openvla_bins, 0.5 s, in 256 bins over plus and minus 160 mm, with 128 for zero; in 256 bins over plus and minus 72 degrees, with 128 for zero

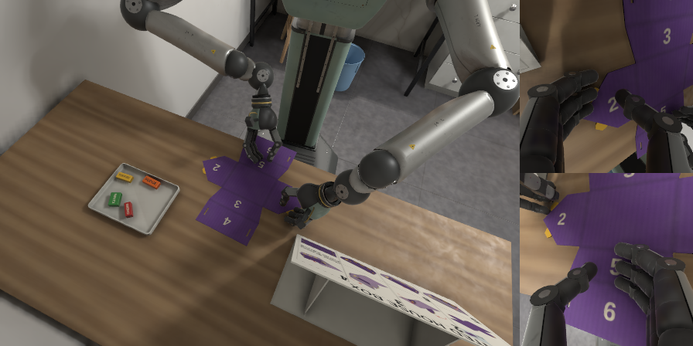R 11 -51 892, 4 96 28, -94 -6 34, 20, tips 0 -20 145, 23 18 147, 0 18 147, -23 16 146. L 81 98 813, -50 29 82, -63 -77 -11, 20, tips 0 20 145, 23 -18 147, 0 -18 147, -23 -23 147. Camera 1577, 5 -51 -86

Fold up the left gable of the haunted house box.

128 128 128 128 128 128 42 128 128 128 128 128 128 128 128 128 128 130 127 119 110 107 128 128 128 42 128 128 128 128 128 128 128 128 128 128 132 128
